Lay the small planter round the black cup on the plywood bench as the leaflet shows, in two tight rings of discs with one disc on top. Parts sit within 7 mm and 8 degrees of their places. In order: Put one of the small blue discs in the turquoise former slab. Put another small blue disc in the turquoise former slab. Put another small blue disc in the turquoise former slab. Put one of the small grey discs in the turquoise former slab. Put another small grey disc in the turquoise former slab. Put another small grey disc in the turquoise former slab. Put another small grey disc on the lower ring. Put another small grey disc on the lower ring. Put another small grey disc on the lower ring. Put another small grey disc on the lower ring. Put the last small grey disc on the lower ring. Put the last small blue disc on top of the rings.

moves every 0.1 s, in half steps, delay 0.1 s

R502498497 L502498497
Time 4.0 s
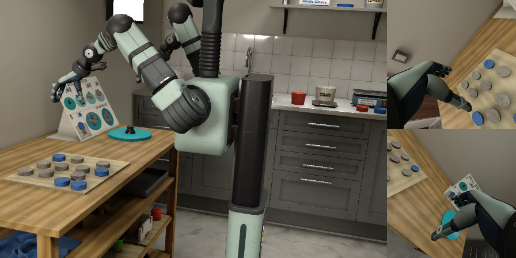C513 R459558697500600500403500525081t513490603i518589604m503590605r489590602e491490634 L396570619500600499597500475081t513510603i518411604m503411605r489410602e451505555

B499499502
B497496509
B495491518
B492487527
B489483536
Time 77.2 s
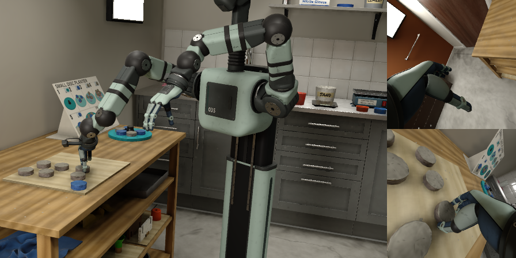C513 R408633621500600500467500594031t512510605i513570606m505537561r492534554e456533623 L482569544500600499569500573081t513510603i518411604m503411605r489410602e562498559

R502496501t501518497i501482497m500500497r500500498
R502488501t501519497r500500498
R502474504i502482497m500500497r500500498
R502454511r500500498
R501440526500498500500
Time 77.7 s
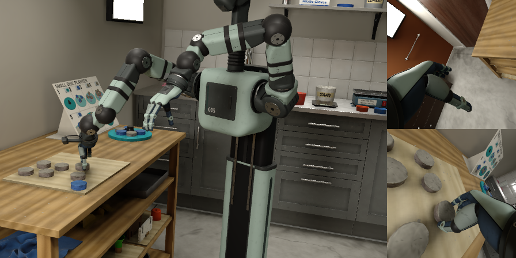C513 R408629622500600500467500594029t512511604i512569605m505537557r492534551e457531623 L482569543501600499569500573081t513510603i518411604m503411605r489410602e562498559

R498442550500496500500m500500498r500500498
R495454575500494500500
R494470592501492498500
R494484600500490497500m500501498r500501499
R497494602498490499500
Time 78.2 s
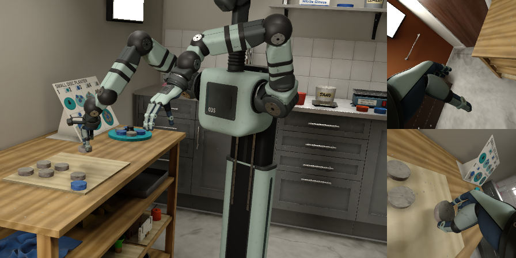C513 R406617640500600500462500592029t512511604i513569605m505537554r492534549e456516634 L482569544501600499569500573081t513510603i518411604m503411605r489410602e562498559

R502498603500492500500
R503498604502492501500
R505498602500492500500r500501499
R507498602500490500500
R510498601500490500500
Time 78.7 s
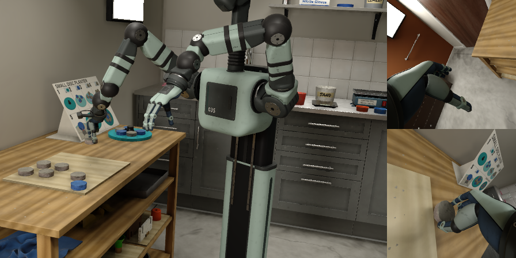C513 R405617668500600500454500589030t512511604i513569605m505538553r492535547e451509650 L482569544501600499569500573081t513510603i518411604m503411605r489410602e562498559

R515500602500492500500
R516500601500492500500
R517498599500490500500
R520498601500490500500
R523498601500492500500
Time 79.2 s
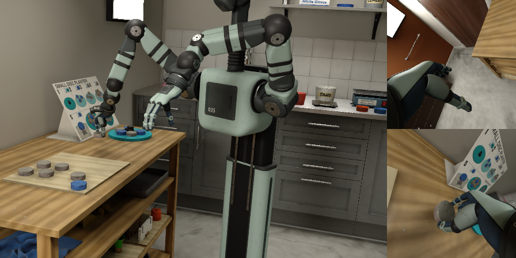C513 R408617697500600500446500584030t512511604i513568605m505538553r492536547e449506668 L482569544501600499569500573081t513510603i518411604m503411605r489410602e562498559

R525498598500492500500
R528500597500492500500e508498557
R531500597499492502500e502504531
R531498597499492502500e492512514
R534498596500490500500e489516522
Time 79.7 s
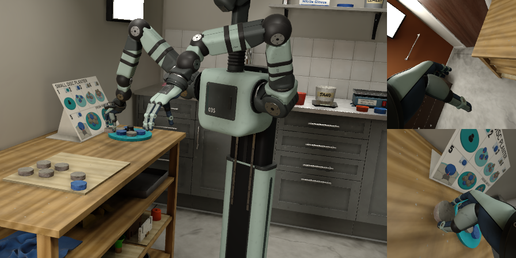C513 R415617725500600500439500580030t512511604i513568605m505538553r492536547e450505685 L482569544501600499569500573081t513510603i518411604m503411605r489410602e562498559

R535498595500490500500e488522533
R538498597499492502500e490526547
R541498597499492502500e488532551
R542498595499492502500e490538555
R544498592502492501500e488546553
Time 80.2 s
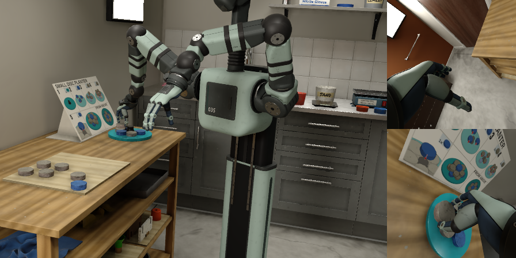C513 R426617755500600500432500573030t512511604i513568605m505538553r492536547e446514698 L482569544501600499569500573081t513510603i518411604m503411605r489410602e562498559

R546498590502492501500e492552559
R547498591499492502500e496562564
R548498587499492502500e503562564
R545498575500492500500e507554555
R536498556502494501500e502556541
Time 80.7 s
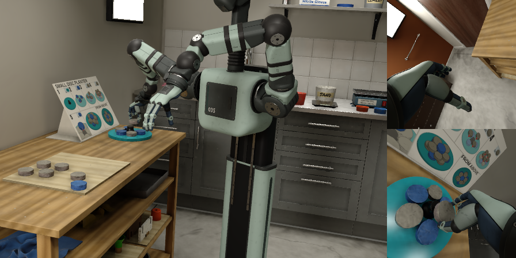C513 R437617777500600500427500568030t512511604i513568605m505538553r492536547e446526712 L482569544501600499569500573081t513510603i518411604m503411605r489410602e562498559

R524498535500496503500
R515496521
R509498509
R506498505
hold
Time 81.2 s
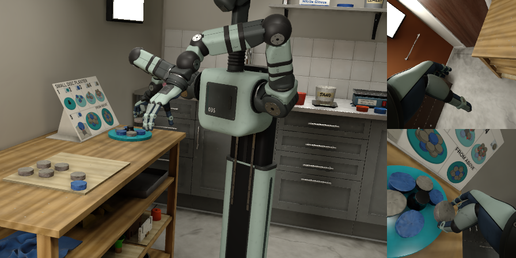C513 R441617784500600500425500566030t512511604i513568605m505538553r492536547e447535719 L482569544501600499569500573081t513510603i518411604m503411605r489410602e562498559

hold
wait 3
R504498498
hold
hold
hold
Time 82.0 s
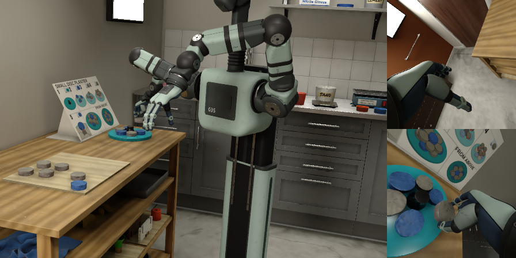C513 R441617784500600500425500566030t512511604i513568605m505538553r492536547e447535719 L482569544501600499569500573081t513510603i518411604m503411605r489410602e562498559

R506514499
R508530499
R507540500
R504542501e499530509
R503534500
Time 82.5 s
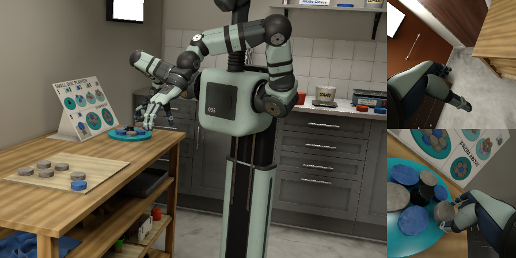C513 R442624784500600500425500566030t512511604i513568605m505538553r492536547e447538721 L482569544501600499569500573081t513510603i518411604m503411605r489410602e562498559

R501522496
R498510493
R498504493t501514498i501487498
R496502495t500505500i500495500
R500502497t500499500i500501500
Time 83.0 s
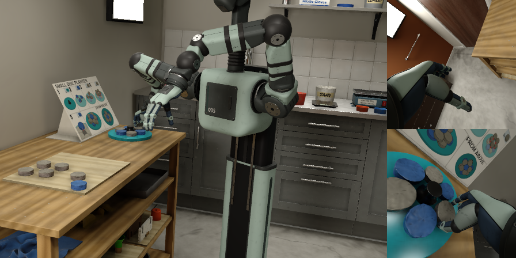C513 R441629783500600500425500566030t512510604i512569605m505538553r492536547e447541721 L482569544501600499569500573081t513510603i518411604m503411605r489410602e562499559

hold
Rt500499500
R503498500i500501500
Rt500497500i500503500
Rt500496500i500504500
R503496500i500502500m500500501r500499501
